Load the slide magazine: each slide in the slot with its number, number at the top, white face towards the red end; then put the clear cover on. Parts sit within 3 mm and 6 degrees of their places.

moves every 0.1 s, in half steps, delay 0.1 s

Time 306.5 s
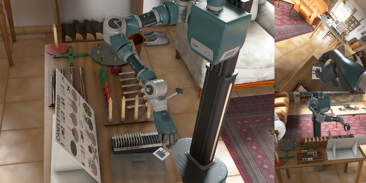C539 R545760494503600493547493412021t515529624i524565625m507566625r490540565l479540559e485687582

R507498504512444507500e512512479
R512500507514440511500e515542479
R514500509514436514500e521538471
R515496507513436519500e529514459
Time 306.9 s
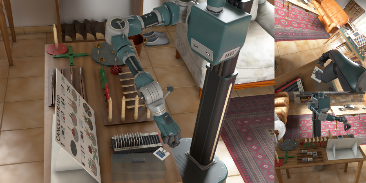C539 R545760495497600502579504438024t515527624i524567625m507567625r490540566l479539560e488685576

R515500507512436523500e535498448
R515502507510438526500e536490450
R514502509505438528500e537492452
R514502511503440531500e533512463
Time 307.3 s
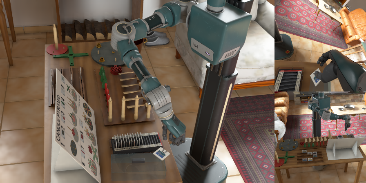C539 R547760497479598503596521480024t515527624i524567625m507567625r490540566l479539560e494686567

R514504511502442533500e530534473
R513504513498442534500e527542480
R513506516493444536500e523540485
R513508516488444537500e519544492
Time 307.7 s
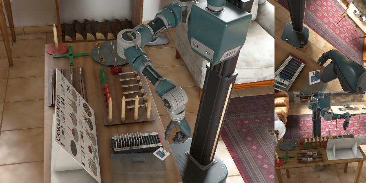C539 R549761499458590488588543520024t515527624i524567625m507567625r490540566l479539560e500690561

R513510516484446538500e516550500
R512510517478450539500e509550508
R510512516474454541500e506554515
R509516518468460541500e508564522
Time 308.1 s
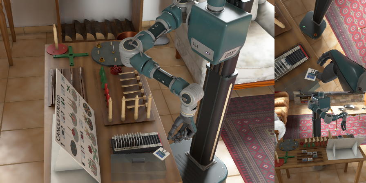C539 R550762501446573458561568540024t515527624i524567625m507567625r490540566l479539560e503700561

R510522516462470543500e514576527
R509528515455484546500e523584529
R506532508456494541500e531584528
R503536503462500533500e531572525
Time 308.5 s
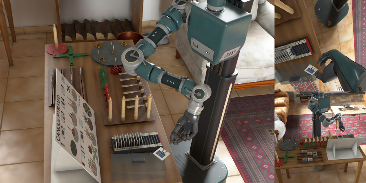C539 R551765502438538432530592525024t515527624i524567625m507567625r490540566l479539560e506715566

R498536499472500524500e525552523
R495530496487500513500e516534518
R495520496e507524516
R498512499e504520514
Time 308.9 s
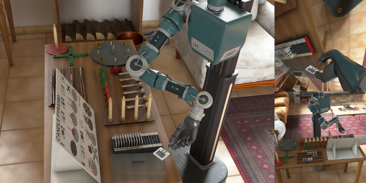C539 R550771501433518428516598510024t515527624i524567625m507567625r490540566l479539560e511727570

Re504516514
Re505514512
hold
hold
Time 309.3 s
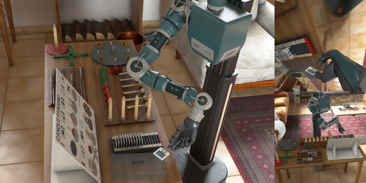C539 R550772501433519428517598510024t515527624i524567625m507567625r490540566l479539560e512730573

hold
R490504490t500504500i500495500m500496500e501514514
R481508479500500497500e502522523
R477510478t500504500i500495500m500496500e499514517
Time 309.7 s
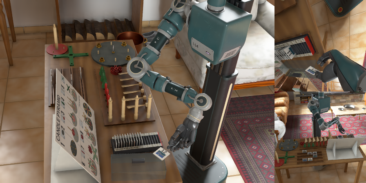C539 R549772500433519428517598510020t515529624i524564625m507565625r490540566l479539560e513732574

R481506479t500504500i500495500m500496500e496500505
R484504482i500495500m500496500
R489502485t500503500i500495500m500495500
R494502492t500504500i500495500m500495500
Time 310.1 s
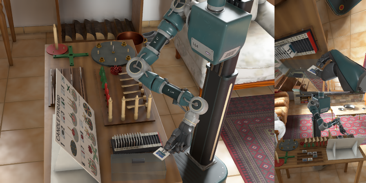C539 R544774495434519428518598510010t515534624i524558625m507559625r490540566l479539560e513733576

Ri500495500m500495500
R500500500t500504500i500495500m500495500
Rt500504500m500495500
Rt500501500m500499500
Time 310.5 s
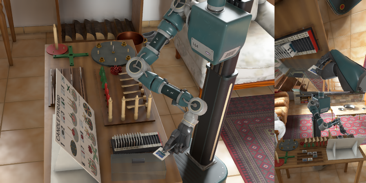C539 R544774495434519428518598510001t515537624i524553626m507554625r490540566l479539560e512733576

Rt500505498i499497498m499499498r500500499l500500499
Rt501509497i498496498m499497498r500500497l500500497
Rl501500497
R503496500i499495499r500500497
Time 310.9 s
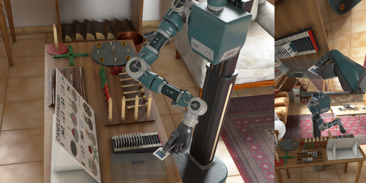C539 R544774494434519428518598510000t515538624i524552625m506553625r490540564l479539558e512733576

R503492500m500496498r500500497l501501497
R501484498i499495498r500500497
R500476500r500500497l500500498
R502466501r500500497l500500498
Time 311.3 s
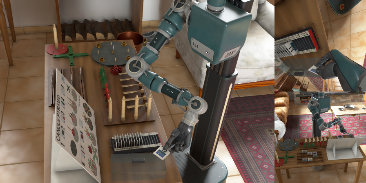C539 R544772494434519428518598510000t515538624i524551626m506553625r490540561l479540555e512732575

R502462501
R503468500r500501497l500501498
R503478500
R503488500
